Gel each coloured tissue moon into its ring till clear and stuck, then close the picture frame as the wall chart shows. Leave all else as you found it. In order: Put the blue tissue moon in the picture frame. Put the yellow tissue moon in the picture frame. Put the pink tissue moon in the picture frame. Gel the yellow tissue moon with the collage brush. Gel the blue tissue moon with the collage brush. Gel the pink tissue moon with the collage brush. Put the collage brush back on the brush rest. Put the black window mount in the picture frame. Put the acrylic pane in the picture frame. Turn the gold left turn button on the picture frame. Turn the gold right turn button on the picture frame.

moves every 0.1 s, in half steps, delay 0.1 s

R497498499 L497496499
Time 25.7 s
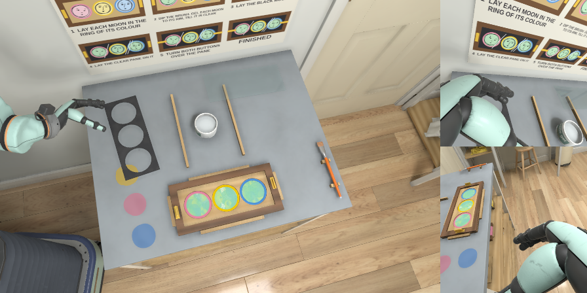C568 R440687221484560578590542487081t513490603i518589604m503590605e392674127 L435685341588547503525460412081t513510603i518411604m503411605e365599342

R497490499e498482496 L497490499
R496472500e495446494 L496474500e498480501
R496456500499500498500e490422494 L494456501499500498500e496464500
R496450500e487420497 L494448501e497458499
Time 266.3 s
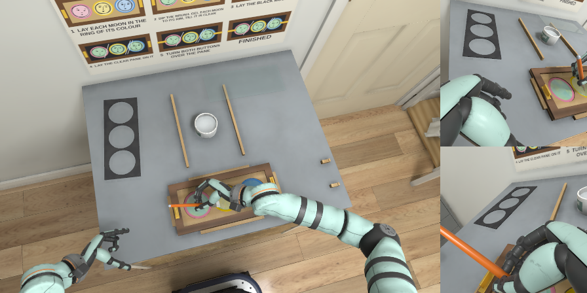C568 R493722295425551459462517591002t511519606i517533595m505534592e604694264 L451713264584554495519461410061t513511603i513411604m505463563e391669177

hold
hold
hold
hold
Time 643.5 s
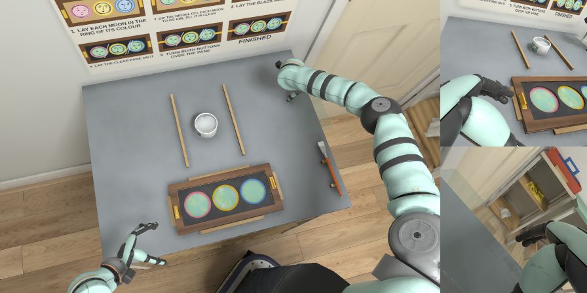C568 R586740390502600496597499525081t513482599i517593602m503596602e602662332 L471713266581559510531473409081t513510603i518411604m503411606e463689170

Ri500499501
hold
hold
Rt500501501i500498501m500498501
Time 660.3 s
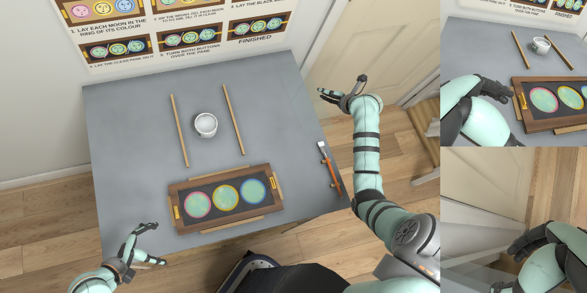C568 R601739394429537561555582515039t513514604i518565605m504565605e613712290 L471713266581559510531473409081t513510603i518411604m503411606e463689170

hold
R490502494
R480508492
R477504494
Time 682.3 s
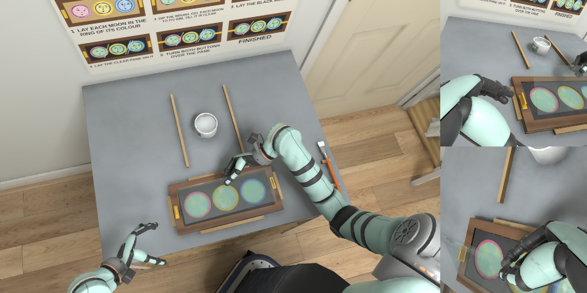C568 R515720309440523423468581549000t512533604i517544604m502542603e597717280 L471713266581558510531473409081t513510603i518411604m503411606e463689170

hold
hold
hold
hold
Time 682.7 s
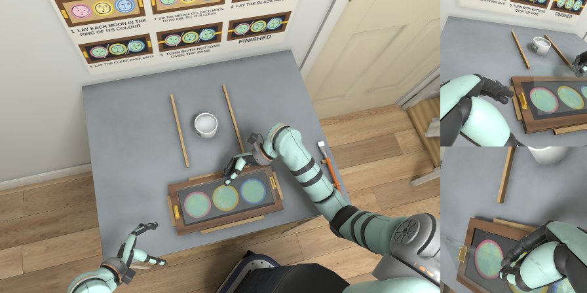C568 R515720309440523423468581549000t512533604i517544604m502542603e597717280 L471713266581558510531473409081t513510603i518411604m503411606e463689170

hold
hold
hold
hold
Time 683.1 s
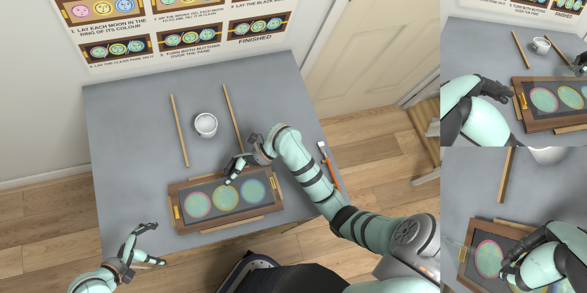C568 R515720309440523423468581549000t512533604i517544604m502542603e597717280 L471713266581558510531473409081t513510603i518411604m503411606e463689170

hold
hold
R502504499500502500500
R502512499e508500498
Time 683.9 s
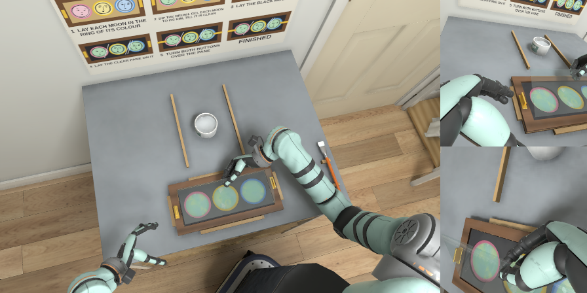C568 R515724309439523424468581549000t512533604i517544604m502542603e600717280 L471713266581558510531473409081t513510603i518411604m503411606e463689170

R501506497e511498508
R502504499e510498506
R502504499e504498504
R502506499
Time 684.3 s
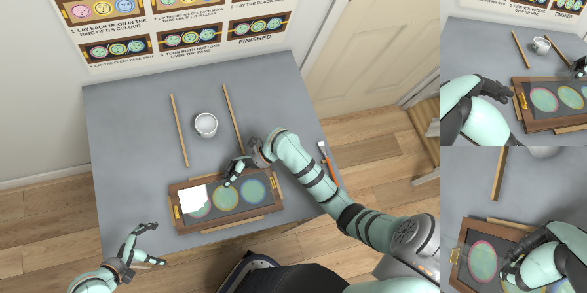C568 R515726309439523424468581549000t512533604i517545604m502541603e602717281 L471713266581559510531473409081t513510603i518411604m503411606e463689170

R502504499
R500502500
hold
hold
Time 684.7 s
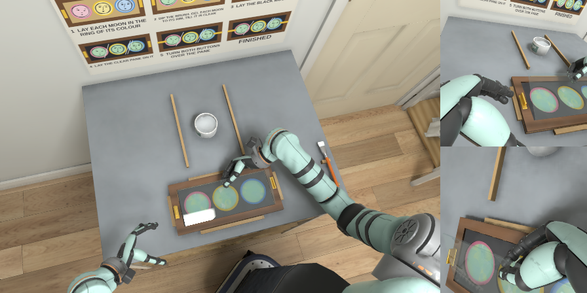C568 R514727309439523424468581549000t513534604i517545604m502541603e602717281 L471713266581558510531473409081t513510603i518411604m503411606e463689170

hold
hold
hold
Rt500520491m502492496
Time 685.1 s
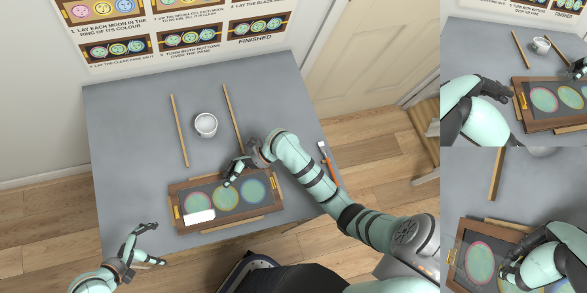C568 R514727309439523424468581549000t513534604i517545604m502541603e602717281 L471713266581558510531473409081t513510603i518411604m503411606e463689170

hold
hold
hold
hold
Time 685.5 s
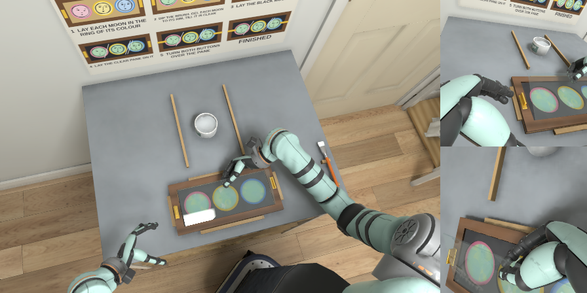C568 R514727309439523424468581549000t513533604i517545604m502541604e602717281 L471713266581558510531473409081t513510603i518411604m503411606e463689170

hold
hold
hold
hold
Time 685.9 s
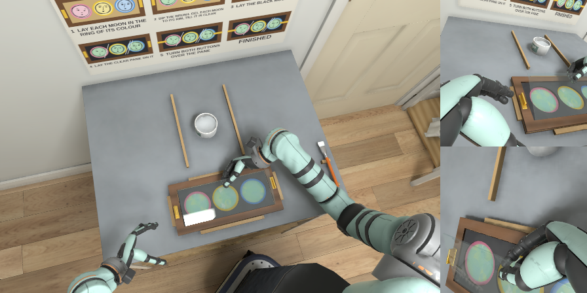C568 R514727309439523424468581549000t513533604i517545604m502541604e602717281 L471713266581558510531473409081t513510603i518411604m503411606e463689170

hold
hold
hold
hold
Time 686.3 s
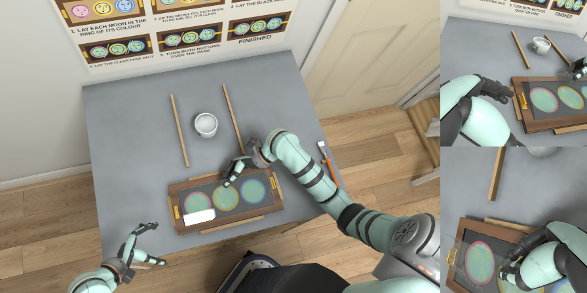C568 R514727309439523424468581549000t513533604i517545604m502541604e602717281 L471713266581558510531473409081t513510603i518411604m503411606e463689170

hold
hold
hold
hold
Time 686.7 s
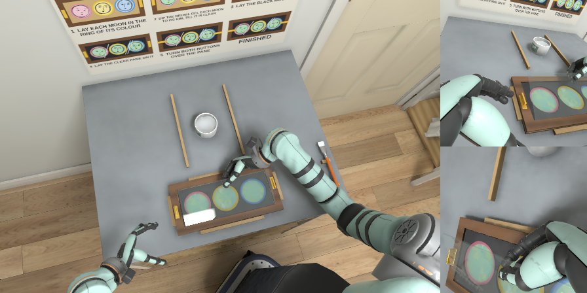C568 R514727309439523424468581549000t513533604i517545604m502541604e602717281 L471713266581558510531473409081t513510603i518411604m503411606e463689170

hold
hold
hold
Rt499520491
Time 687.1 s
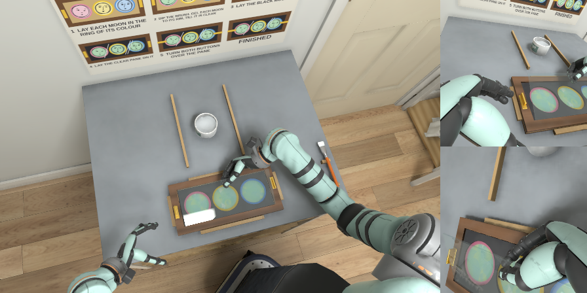C568 R514727309439523424468581549000t513533604i517545604m502541604e602717281 L471713266581558510531473409081t513510603i518411604m503411606e463689170

hold
hold
hold
hold
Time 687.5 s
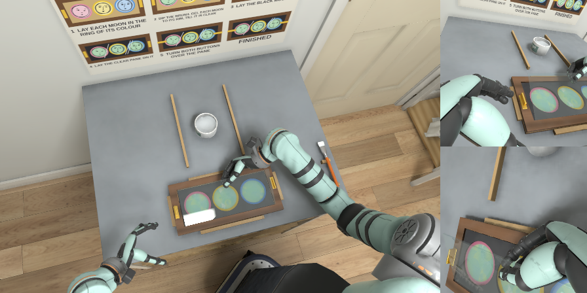C568 R514727309439523424468581549000t512533604i517545604m502541604e602717281 L471713266581558510531473409081t513510603i518411604m503411606e463689170

hold
hold
hold
hold
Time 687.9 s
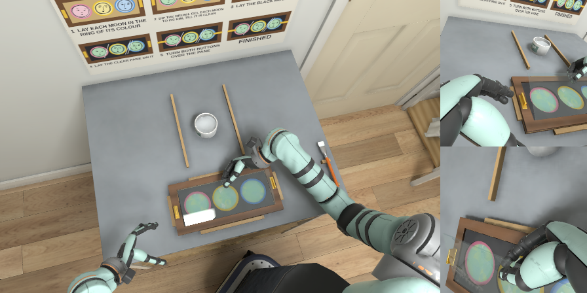C568 R514727309439523424468581549000t512533604i517545604m502541604e602717281 L471713266581558510531473409081t513510603i518411604m503411606e463689170

hold
hold
hold
hold
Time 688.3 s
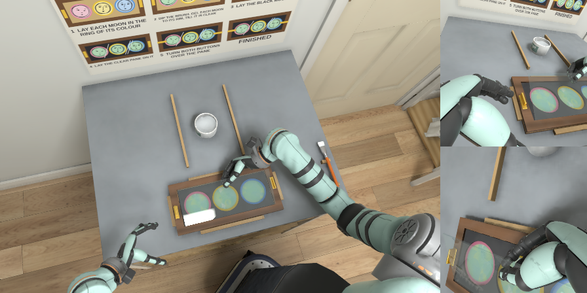C568 R514727309439523424468581549000t512533604i517545604m502541604e602717281 L471713266581558510531473409081t513510603i518411604m503411606e463689170

hold
hold
hold
hold
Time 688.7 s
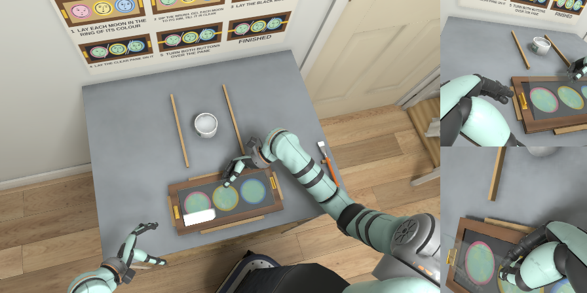C568 R514727309439523424468581549000t512533604i517545604m502541604e602717281 L471713266581558510531473409081t513510603i518411604m503411606e463689170

hold
hold
hold
hold
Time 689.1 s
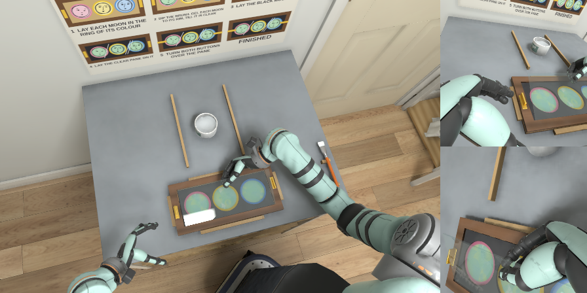C568 R514727309439523424468581549000t512533604i517545604m502541604e602717281 L471713266581558510531473409081t513510603i518411604m503411606e463689170

hold
hold
hold
hold
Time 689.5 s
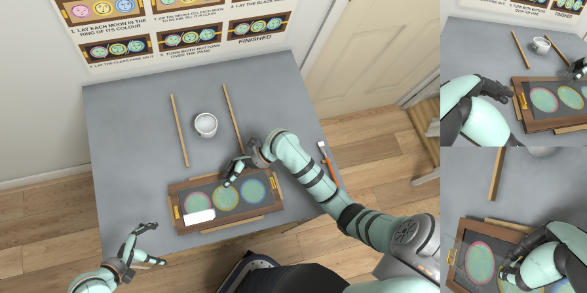C568 R514727309439523424468581549000t512533604i517545604m502541604e602717281 L471713266581558510531473409081t513510603i518411604m503411606e463689170

hold
hold
hold
hold
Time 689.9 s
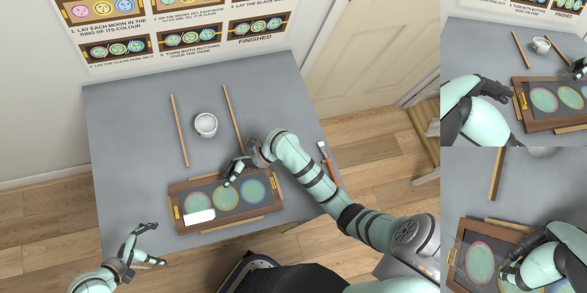C568 R514727309439523424468581549000t512533604i517545604m502541604e602717281 L471713266581558510531473409081t513510603i518411604m503411606e463689170

hold
hold
hold
hold
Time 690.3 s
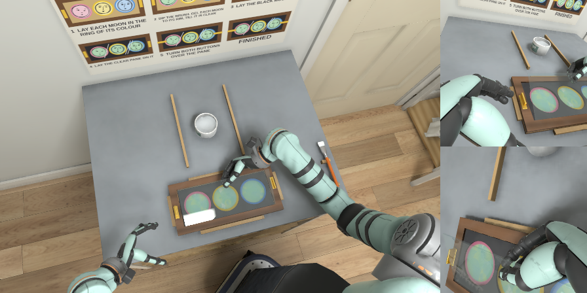C568 R514727309439523424468581549000t512533604i517545604m502541604e602717281 L471713266581558510531473409081t513510603i518411604m503411606e463689170

hold
hold
R501498497508496494500t499513495i500495498m502495497
R501496497518492487500t500502500i500499500m500499500
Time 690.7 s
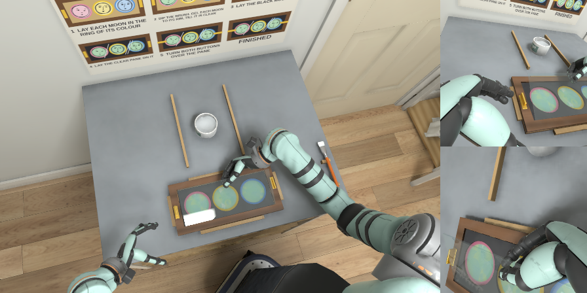C568 R514728309441526424469580551000t512533604i517545604m502541604e602717282 L471713266581558510531473409081t513510603i518411604m503411606e463689170

R502496499522490482500t500499500i500501500m500501500
R501496497524488481500t500499500i500501500m499501500
R501494497526486480500t499498499i500502499m500502499e487488527
R501496497526486480500i500502500m499502500
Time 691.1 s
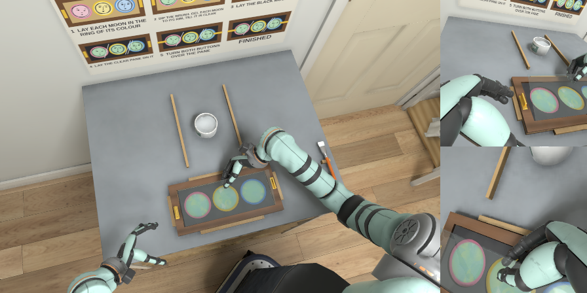C568 R515728309451545425475575561001t513531604i517547605m501543604e602715286 L471713266581558510531473409081t513510603i518411604m503411606e463689170

R501496497526486480500t500493500i500508500m499511500
R499496498525486479500i500509501m500510501
R499498498525486479500i500509500m502508501
R497500499524486481500i500506500
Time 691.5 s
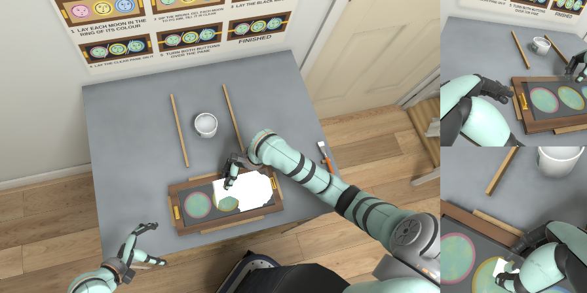C568 R515729309468566432479565573017t513525604i517556605m501553604e599712292 L471713266581558510531473409081t513510603i518411604m503411606e463689170

R497500499524486481500e477490516
R499500498526488480500i501501500m501500500
R498500496524488481500
R498500496521488483500i500497500
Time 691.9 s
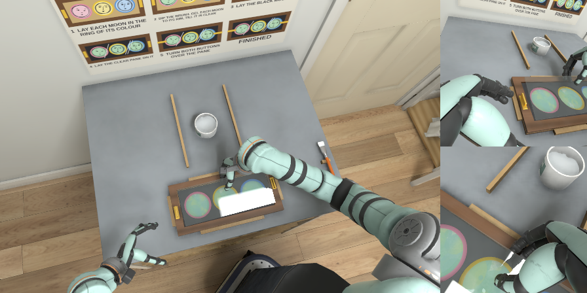C568 R515730310485581444480553582021t513524604i518561605m503555605e595710296 L471713266581558510531473409081t513510603i518411604m503411606e463689170

R498500501514492488500
R499500507i500496500
R498500510502500499500
R499502512
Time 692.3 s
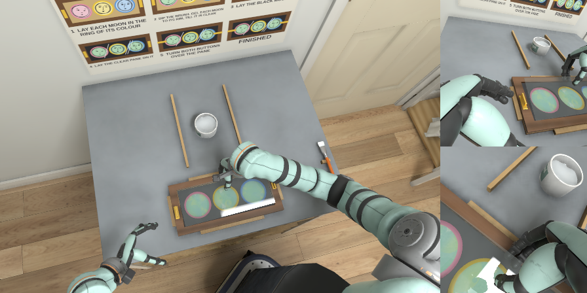C568 R514731311494587451480547586019t513524604i518557605m503554605e592708299 L471713266581558510531473409081t513510603i518411604m503411606e463689170

R499502512i500498500
R499500512
R498498514
R498496514
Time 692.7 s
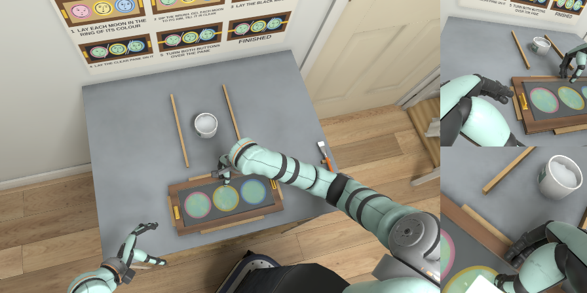C568 R514732314494587451480547586019t513524604i518555605m503554605e591707300 L471713266581558510531473409081t513510603i518411604m503411606e463689170

Ri500499500
R501496502
hold
hold
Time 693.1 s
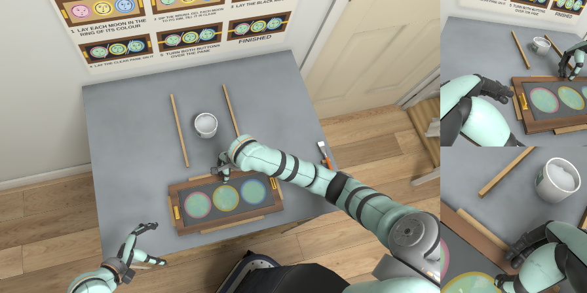C568 R514732315494587451480547586018t513524604i518554605m503554605e591707300 L471713266581558510531473409081t513510603i518411604m503411606e463689170

hold
hold
hold
hold
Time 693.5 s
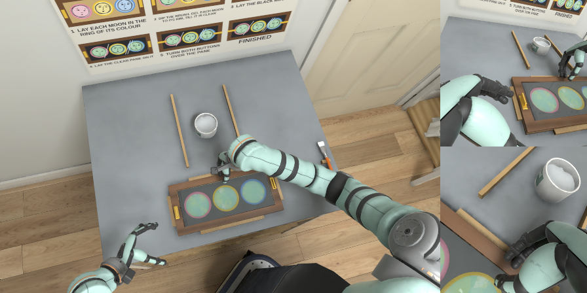C568 R514732315494587451480547586018t513524604i518554605m503554605e591707300 L471713266581558510531473409081t513510603i518411604m503411606e463689170

hold
hold
hold
hold
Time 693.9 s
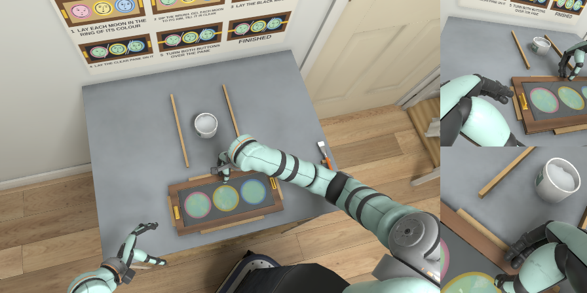C568 R514732315494587451480547586018t513524604i518554605m503554605e591707300 L471713266581558510531473409081t513510603i518411604m503411606e463689170

hold
hold
hold
hold
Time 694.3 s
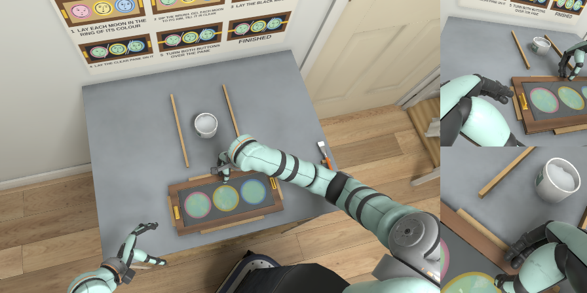C568 R514732315494587451480547586018t513524604i518554605m503554605e591707300 L471713266581558510531473409081t513510603i518411604m503411606e463689170

hold
hold
hold
hold
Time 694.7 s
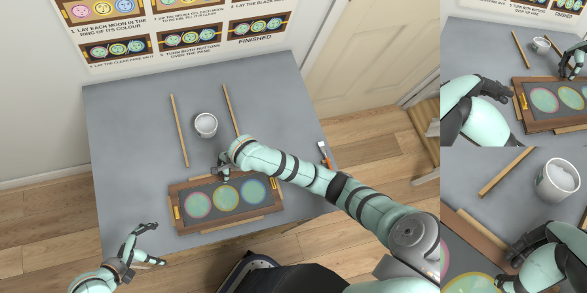C568 R514732315494587451480547586018t513524604i518554605m503554605e591707300 L471713266581558510531473409081t513510603i518411604m503411606e463689170

hold
hold
hold
hold
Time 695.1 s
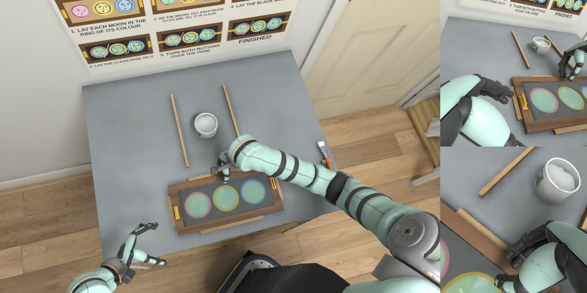C568 R514732315494587451480547586018t513524604i518554605m503554605e591707300 L471713266581558510531473409081t513510603i518411604m503411606e463689170

hold
hold
hold
hold
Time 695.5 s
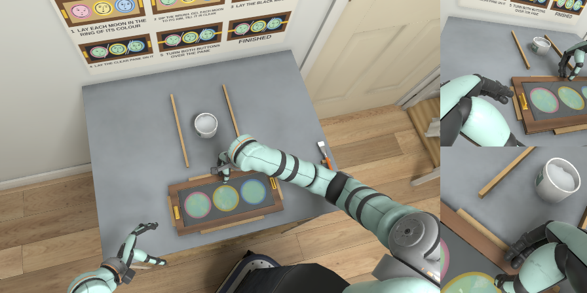C568 R514732315494587451480547586018t513524604i518554605m503554605e591707300 L471713266581558510531473409081t513510603i518411604m503411606e463689170

hold
hold
hold
hold
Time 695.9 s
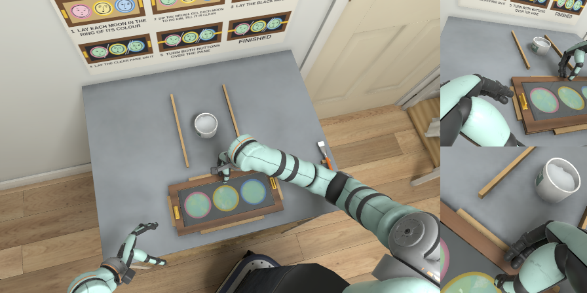C568 R514732315494587451480547586018t513524604i518554605m503554605e591707300 L471713266581558510531473409081t513510603i518411604m503411606e463689170

hold
hold
hold
hold
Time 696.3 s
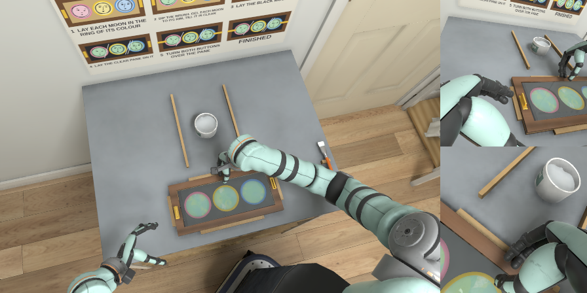C568 R514732315494587451480547586018t513524604i518554605m503554605e591707300 L471713266581558510531473409081t513510603i518411604m503411606e463689170

hold
hold
hold
hold
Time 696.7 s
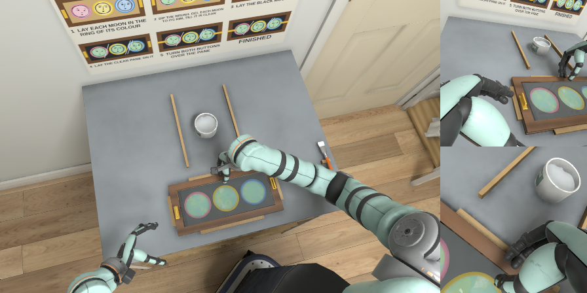C568 R514732315494587451480547586018t513524604i518554605m503554605e591707300 L471713266581558510531473409081t513510603i518411604m503411606e463689170

hold
hold
hold
hold
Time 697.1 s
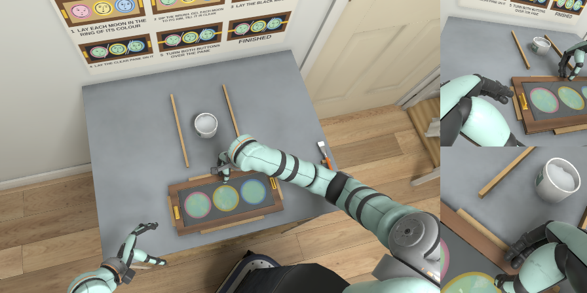C568 R514732315494587451480547586018t513524604i518554605m503554605e591707300 L471713266581558510531473409081t513510603i518411604m503411606e463689170

hold
hold
hold
hold
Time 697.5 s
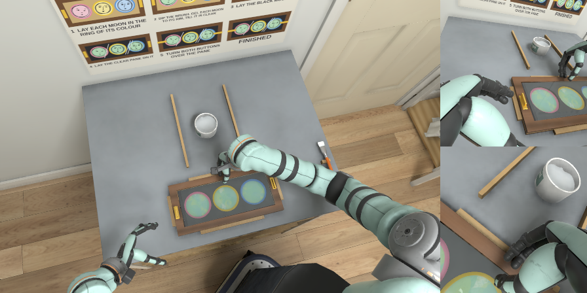C568 R514732315494587451480547586018t513524604i518554605m503554605e591707300 L471713266581558510531473409081t513510603i518411604m503411606e463689170

hold
hold
hold
hold
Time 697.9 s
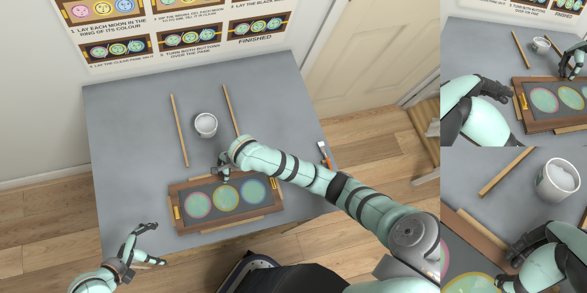C568 R514732315494587451480547586018t513524604i518554605m503554605e591707300 L471713266581558510531473409081t513510603i518411604m503411606e463689170

hold
hold
hold
hold
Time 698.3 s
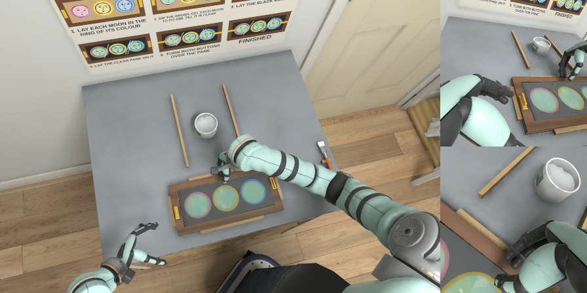C568 R514732315494587451480547586018t513524604i518554605m503554605e591707300 L471713266581558510531473409081t513510603i518411604m503411606e463689170

hold
hold
hold
hold
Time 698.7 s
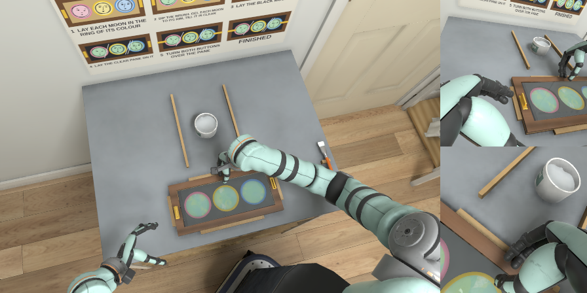C568 R514732315494587451480547586018t513524604i518554605m503554605e591707300 L471713266581558510531473409081t513510603i518411604m503411606e463689170

hold
hold
hold
hold
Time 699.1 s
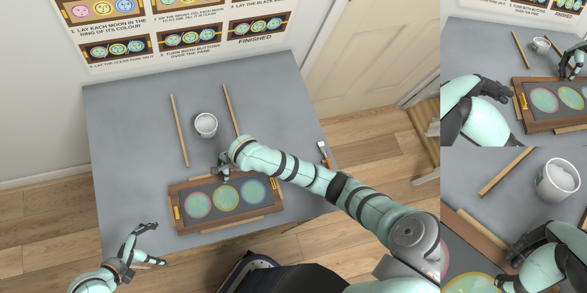C568 R514732315494587451480547586018t513524604i518554605m503554605e591707300 L471713266581558510531473409081t513510603i518411604m503411606e463689170

hold
hold
hold
hold
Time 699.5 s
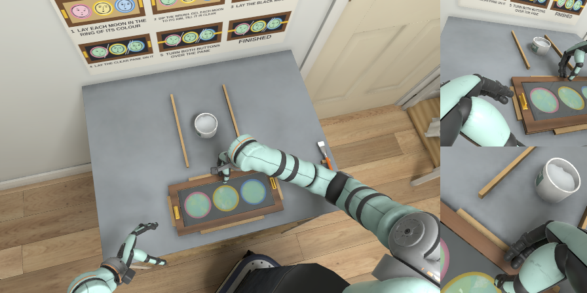C568 R514732315494587451480547586018t513524604i518554605m503554605e591707300 L471713266581558510531473409081t513510603i518411604m503411606e463689170

hold
hold
hold
hold
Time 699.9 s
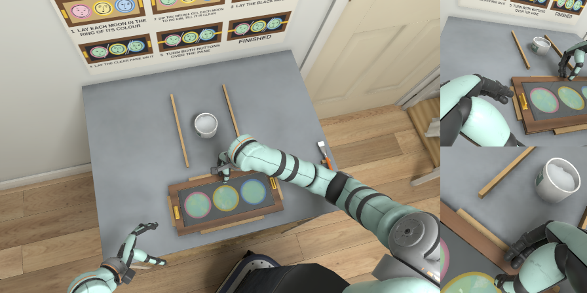C568 R514732315494587451480547586018t513524604i518554605m503554605e591707300 L471713266581558510531473409081t513510603i518411604m503411606e463689170

hold
hold
Rt503502500i500504501m500501501
Rt523512498i501520501m500511504
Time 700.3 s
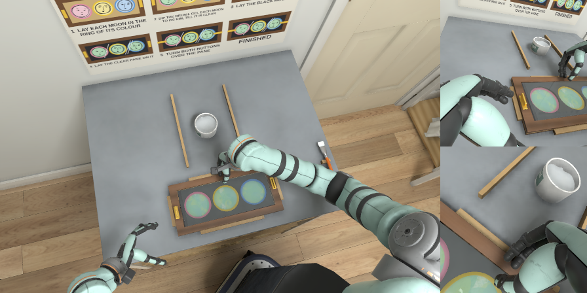C568 R514732315494587451480547586018t513524604i518555605m503554605e591707300 L471713266581558510531473409081t513510603i518411604m503411606e463689170

Rt539528487i503545492m500532504
Rt538541474i503551484m500554494
Rt517547464i503542480m500566481
Rt497539469i502524483m500561481
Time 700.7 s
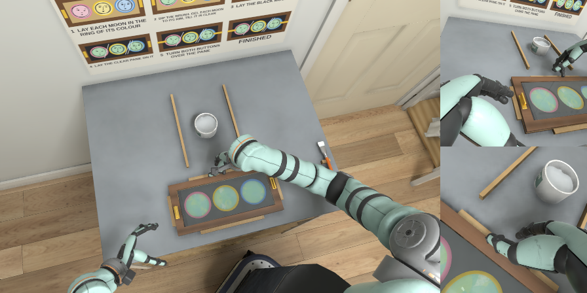C568 R514730315493587451480546586014t558563581i521609593m503570609e590706301 L471713266580559510531473409081t513510603i518411604m503411606e463689170

Rt490524480i501511490m501558478
Rt495508493i499501498m500514490
Rt497495504i494482514m499484510
Rt495482511i492454524m499441514
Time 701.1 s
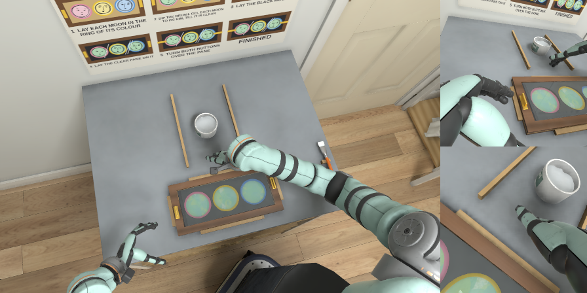C568 R513732316493587452480546586021t550585564i520614589m504624591e591707300 L470713267581558510531473409081t513510603i518411604m503411606e463689170

Rt486471511i493436518m500416488
Rt476464503i498442506m501429466
Rt475468496i501466498m501469464
Rt482480496i501481497
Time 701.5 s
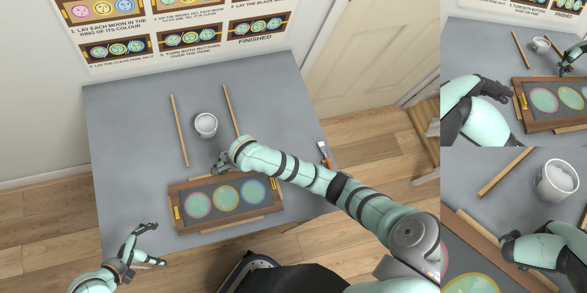C568 R514732316494587452480546586000t532553573i513559608m504540575e591707300 L471713266581558510531473409081t513510603i518411604m503411606e463689170

Rt492491497i501482497m500498494
Rt496495498i502482496m500500495
Rt498497498i502481496
Ri503479495
